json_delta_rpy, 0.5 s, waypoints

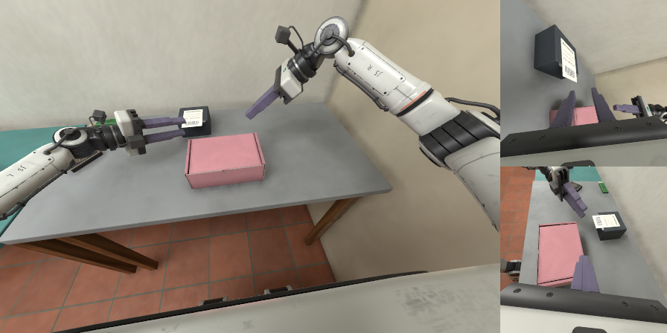R 595 -73 172, 18 64 -74, 96 -28 0, 0. L 635 159 117, 51 -81 -28, 2 -32 95, 39. Base. Camera 146 -10 464, 63 -9 -77, -14 -99 0

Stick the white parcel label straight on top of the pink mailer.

{"right": {"position": {"x": -0.2, "y": 0.1, "z": 0.0}, "rotation": {"roll": -0.1, "pitch": 0.0, "yaw": -0.1}}, "left": {"position": {"x": 5.5, "y": 2.4, "z": -21.8}, "rotation": {"roll": -13.7, "pitch": 16.3, "yaw": 15.7}}}
